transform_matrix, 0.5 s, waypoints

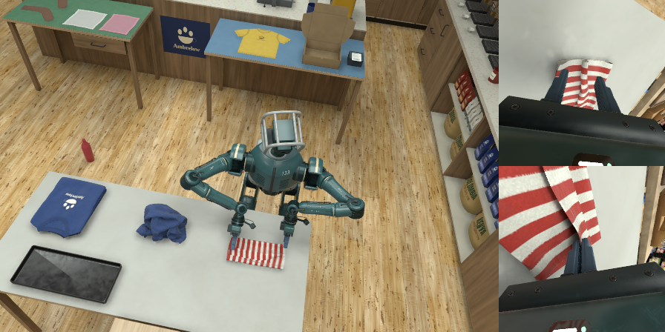R 467 -138 828, 74 0 -67, 67 0 74, 2. L 405 126 870, 47 0 -88, 88 1 47, 45. Base. Camera 1462 -1 2618, -66 -7 -75, -18 98 7
right matrix: 0.004 0.670 0.742 0.467 1.000 -0.002 -0.004 -0.138 -0.001 0.742 -0.670 0.828; gripper: 0.002
left matrix: -0.011 0.881 0.474 0.405 1.000 0.014 -0.001 0.126 -0.008 0.474 -0.881 0.870; gripper: 0.045
base: 0.000 0.000 0.000

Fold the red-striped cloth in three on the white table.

right matrix: 0.005 0.685 0.729 0.461 1.000 -0.005 -0.002 -0.138 0.002 0.729 -0.685 0.831; gripper: 0.016
left matrix: -0.011 0.880 0.474 0.405 1.000 0.013 -0.001 0.126 -0.007 0.474 -0.880 0.870
